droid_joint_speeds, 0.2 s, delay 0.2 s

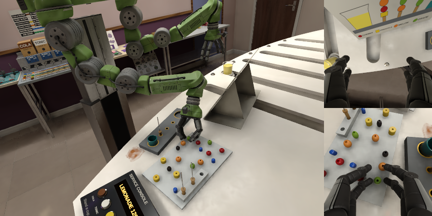R joints -30 18 37 35 103 129 -26, 545 -69 35, 7 -54 -84, -99 -12 0, 27, tips 18 -22 147, 18 21 147, -18 21 147, -18 -21 147. L joints 34 -5 97 27 75 -164 115, 447 442 241, 0 0 -100, -28 -96 0, 126, tips 18 74 147, 18 -74 147, -18 -74 147, -18 74 147. Torso joints 822. Base. Camera 881 -604 595, -55 65 -52, 80 58 -14

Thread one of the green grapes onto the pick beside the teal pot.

[0.00, 0.02, -0.03, 0.00, 0.02, -0.03, 0.03, 0.88, 0.000, 0.016, 0.000, 0.000, -0.013, 0.000, 0.000, -0.013, 0.000, 0.000, 0.013, 0.000, 0.00, 0.00, 0.00, 0.00, 0.00, 0.00, 0.00, 0.00, 0.000, 0.000, 0.000, 0.000, 0.000, 0.000, 0.000, 0.000, 0.000, 0.000, 0.000, 0.000, 0.000, 0.000, 0.000, 0.00]
